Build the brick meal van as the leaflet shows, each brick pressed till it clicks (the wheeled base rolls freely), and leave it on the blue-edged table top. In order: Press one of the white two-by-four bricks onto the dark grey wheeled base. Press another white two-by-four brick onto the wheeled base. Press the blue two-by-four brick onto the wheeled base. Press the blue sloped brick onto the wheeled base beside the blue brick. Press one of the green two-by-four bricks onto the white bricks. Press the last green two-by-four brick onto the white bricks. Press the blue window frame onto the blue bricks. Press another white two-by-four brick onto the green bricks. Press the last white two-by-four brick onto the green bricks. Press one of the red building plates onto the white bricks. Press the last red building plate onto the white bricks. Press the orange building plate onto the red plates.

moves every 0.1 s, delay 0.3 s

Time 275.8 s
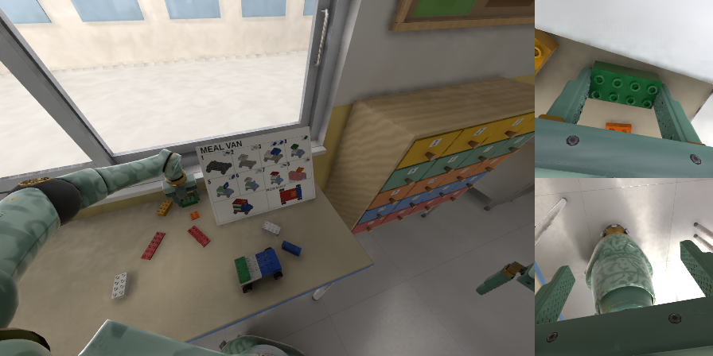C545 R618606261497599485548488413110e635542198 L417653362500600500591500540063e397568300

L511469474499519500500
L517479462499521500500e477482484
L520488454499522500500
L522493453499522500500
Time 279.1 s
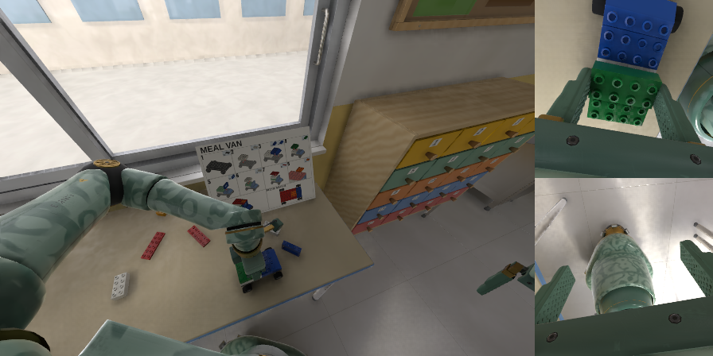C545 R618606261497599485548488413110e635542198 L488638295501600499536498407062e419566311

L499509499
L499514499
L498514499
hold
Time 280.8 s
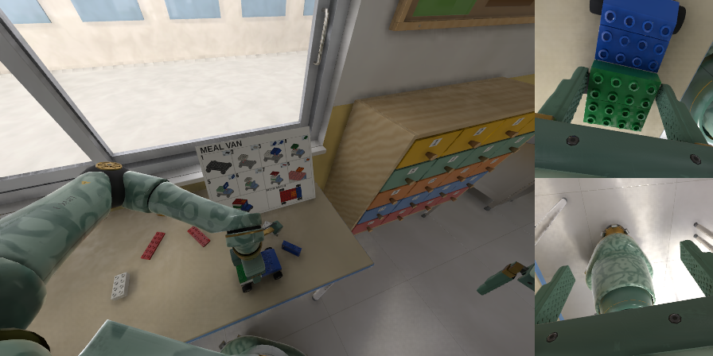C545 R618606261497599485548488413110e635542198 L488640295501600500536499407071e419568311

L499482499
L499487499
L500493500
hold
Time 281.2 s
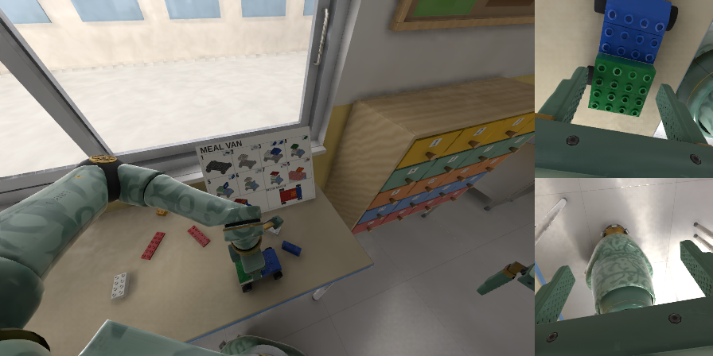C545 R618606261497599485548488413110e635542198 L488633295502600500536499407071e418564312

hold
hold
hold
B501496507
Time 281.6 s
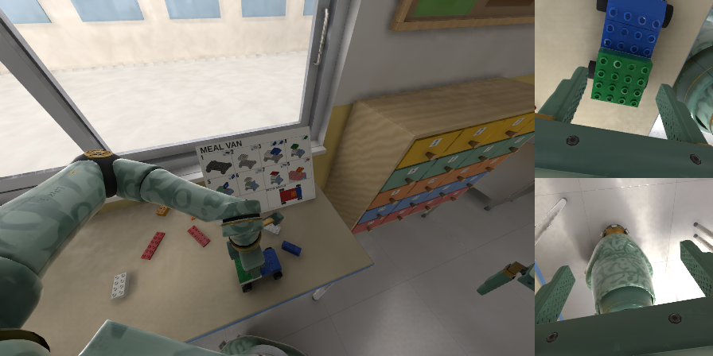C545 R618606261497599485548488413110e635542198 L488629295501600500536499407071e418562312

B503489520
B506481534
B508474547
B511468558
B512463566
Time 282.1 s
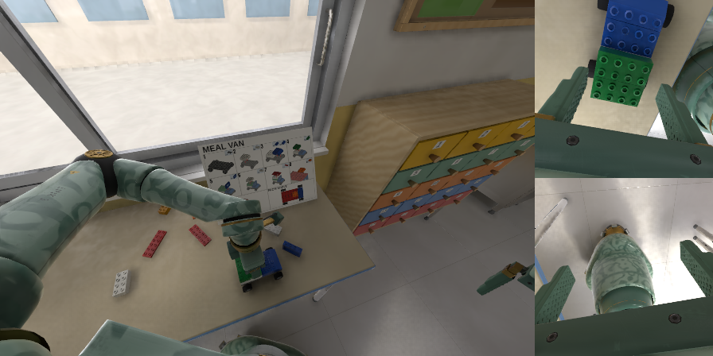C545 R618606261497599485548488413110e635542198 L488629295502600500536499407071e419562313

B513461570
B514460572
B513460571
B512462567
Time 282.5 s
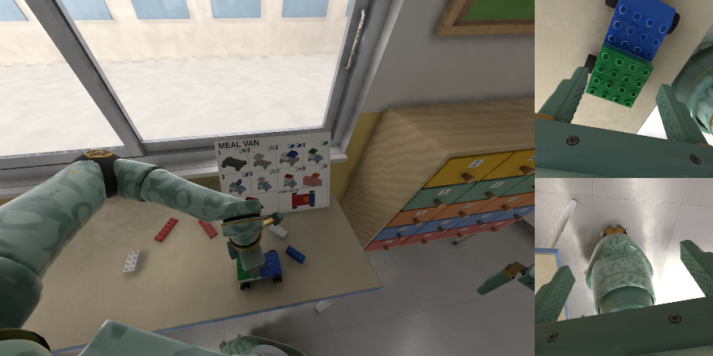C545 R618606261497599485548488413110e635542198 L488629295502600500536499407071e418562312

B511467559
B509473549
B506479537
B504486523
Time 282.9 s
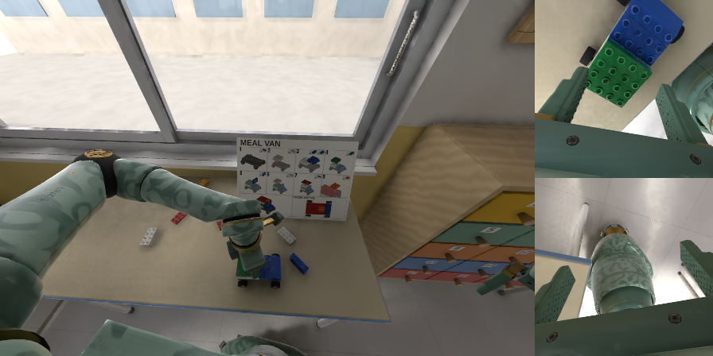C545 R618606261496599484548488413110e634542198 L488629295501600500536499407071e418562312

hold
hold
hold
hold
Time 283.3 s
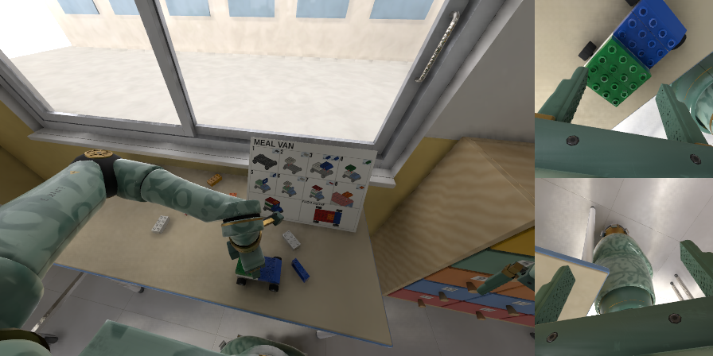C545 R618606261496599484548488413110e634542198 L488629295501600499536499407071e418562312

hold
hold
hold
L507498500500499500500
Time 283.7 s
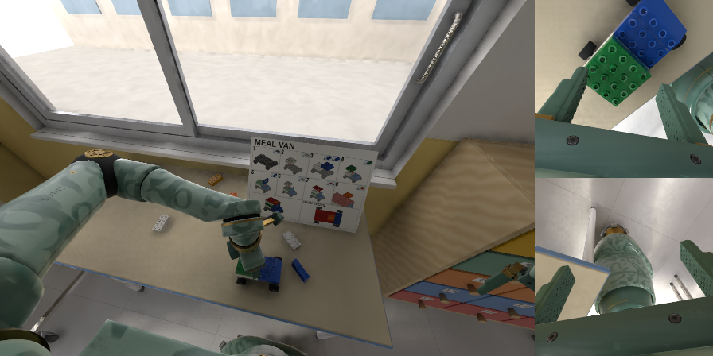C545 R618606261497599485548488413110e635542198 L488629295502600500536499407071e418562313

L517498499500497500503
L530502499500495500500
L541507499500493501500
L549510499500491501500
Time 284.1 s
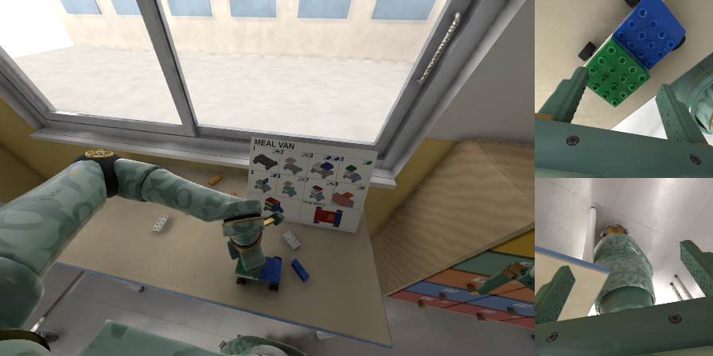C545 R618606261497599485548488413110e635542198 L489629295502600500536499407071e420562313

L551510500500491500503
L548511499501492500500
L540511499501493500500
L527514500500494499500
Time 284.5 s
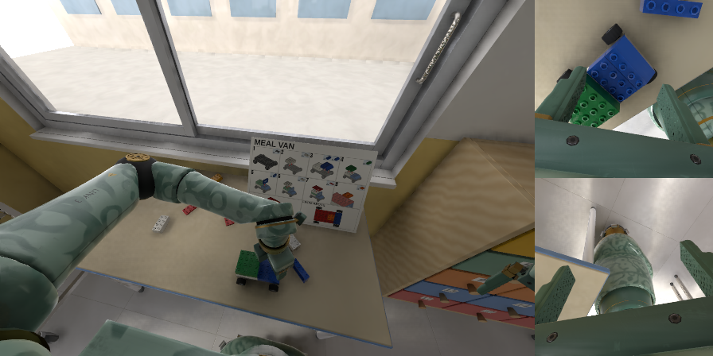C545 R618606261497599485548488413110e635542198 L505632295500600499546499411074e437566314

L512515500500496499500
L503510500
hold
hold
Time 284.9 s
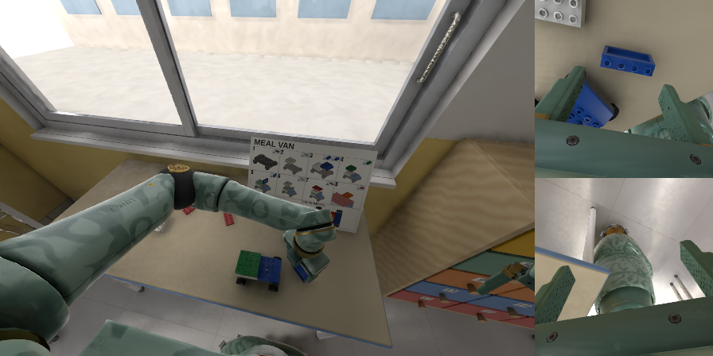C545 R618606261497599485548488413110e634542198 L523637295499600499555500417077e453571311

hold
L499506500
L499514500501501500500
L500519500
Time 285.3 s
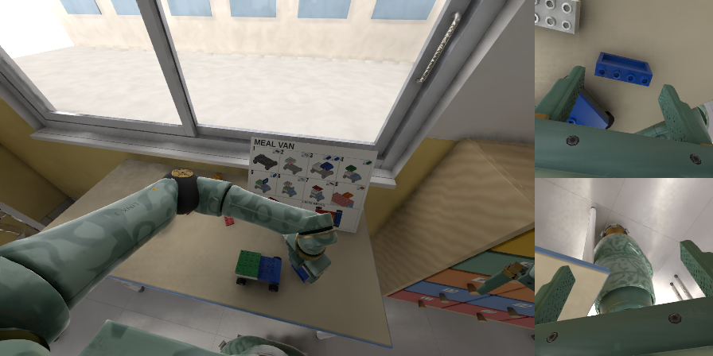C545 R618606261497599485548488413110e634542198 L524640295500600500556500417077e454572310

L500520500e503504497
L500517500
L500513500
L499507500
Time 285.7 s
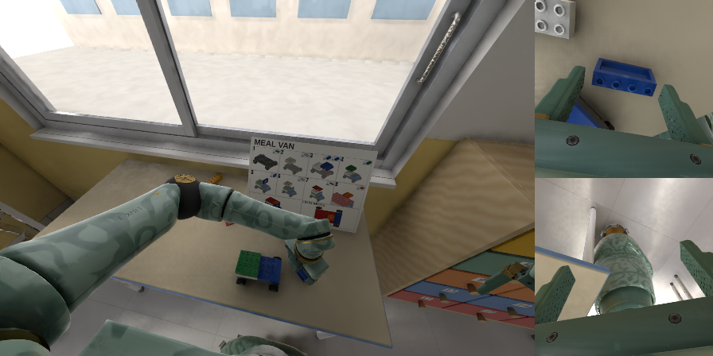C545 R618606261497599485548488413110e634542198 L524646295500600500556500417077e454575309

hold
L500500500
L500500499500500500478
hold
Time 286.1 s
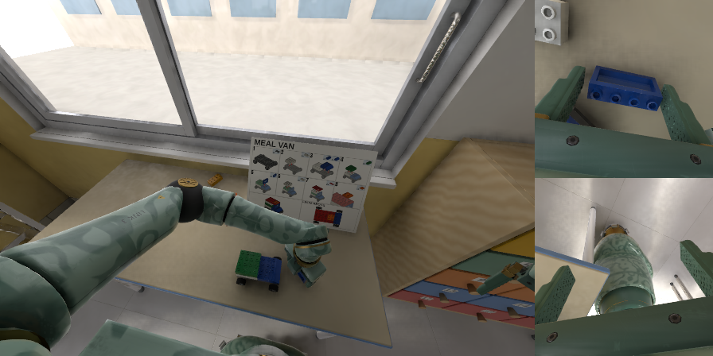C545 R618606261497599485548488413110e635542198 L523651295500600500556500417077e455577308

hold
L500499500
hold
hold
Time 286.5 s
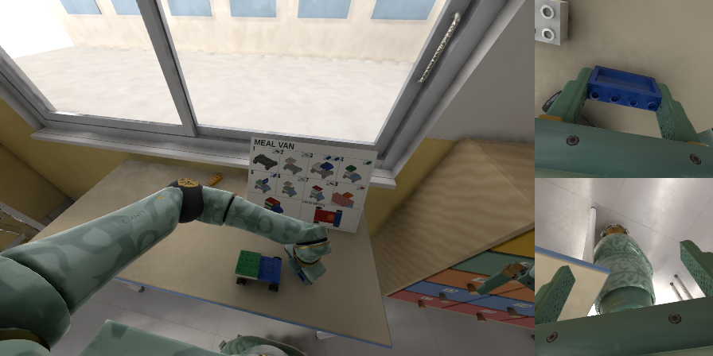C545 R618606261497599485548488413110e635542198 L523651295500600500556500417063e455577308

L500500500500500500490
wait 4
L500491500
L499482500500501500500
L497474499500508500500
L493468499500515500500
L483466499500521500500
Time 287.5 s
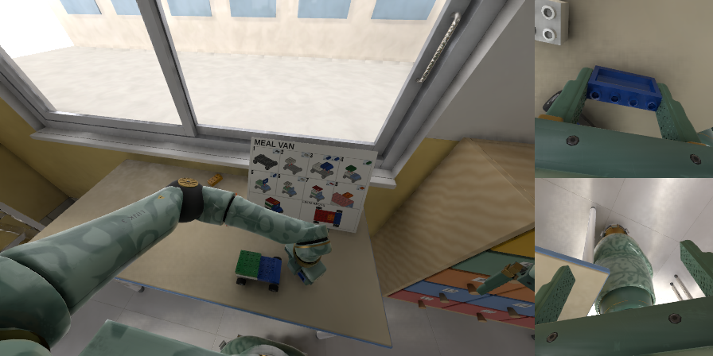C545 R618606261497599485548488413110e635542198 L524650295500600500556500417063e455576308

L472469499500525501500
L463477500500526501500
L459484500499525501500
L461489499499523501500
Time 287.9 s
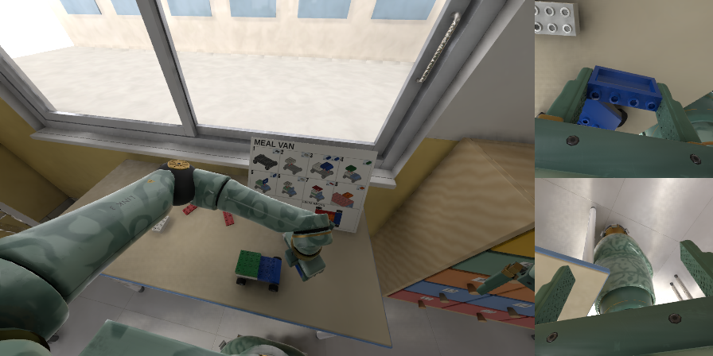C545 R618606261496599485548488413110e634542198 L520637295501600501538501407063e451566313

L468494499500519501500
L479502499500515501500
L490508499500510501500
L497507500500505500500
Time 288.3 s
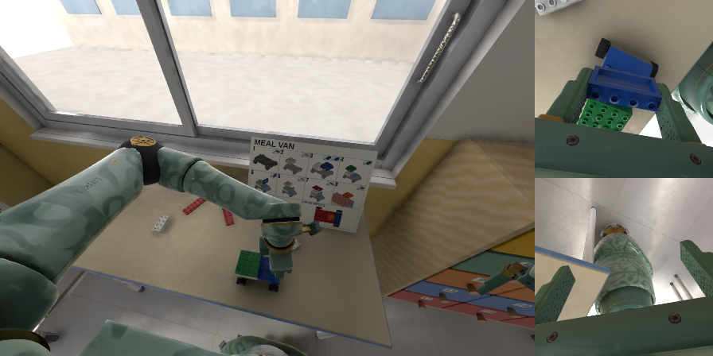C545 R618606261496599485548488413110e635542198 L504629295501600500501500400063e438556317

hold
L499501500
hold
hold
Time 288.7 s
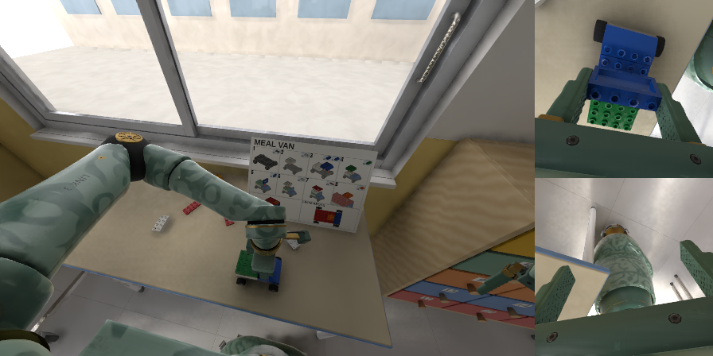C545 R618606261497599485548488413110e634542198 L498631294500600500485500401063e433555317

hold
L501505499500501500500
L501510499499502500500
L501512500
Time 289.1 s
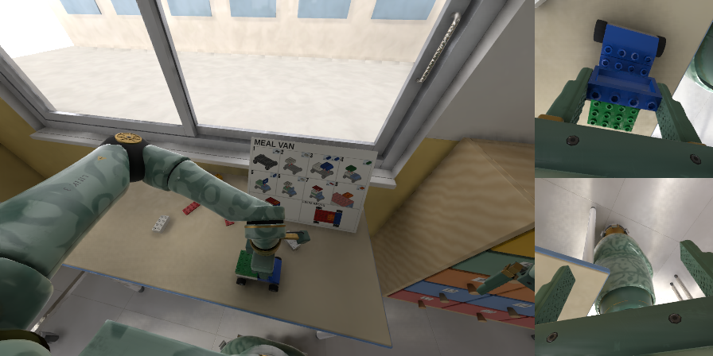C545 R618606261497599485548488413110e635542198 L498631295500600500485500401063e433555317

L500511500
L500508500
L500505499
L500504499
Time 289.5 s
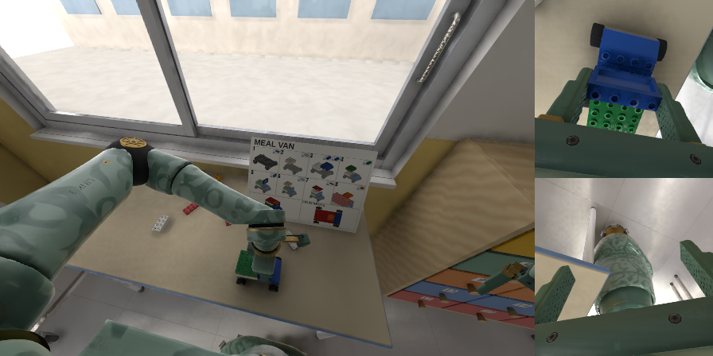C545 R618606261497599485548488413110e635542198 L498636294500600499483499401063e433557317

L500504500
L499507500
L499510500
L499508500
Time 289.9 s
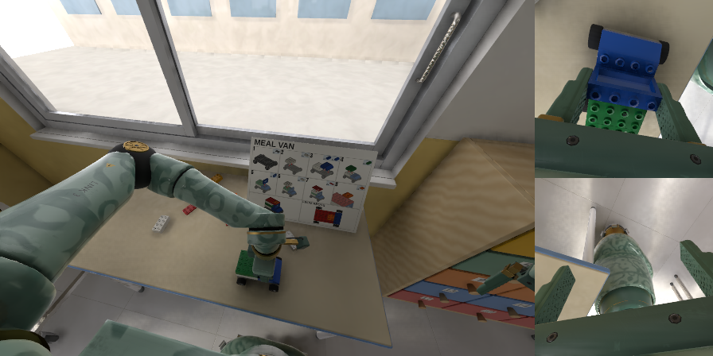C545 R618606261497599485548488413110e635542198 L499638294500600500483500401063e434559316

hold
hold
L498504500
L498501500500500500510
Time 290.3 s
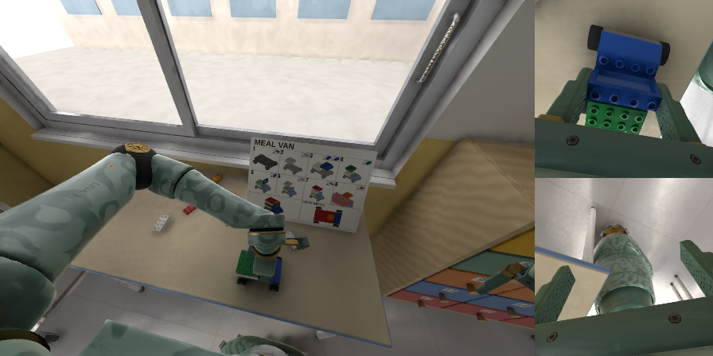C545 R618606261497599485548488413110e635542198 L499639295500600500483500401063e434560316

L499500500500500500508
hold
hold
hold
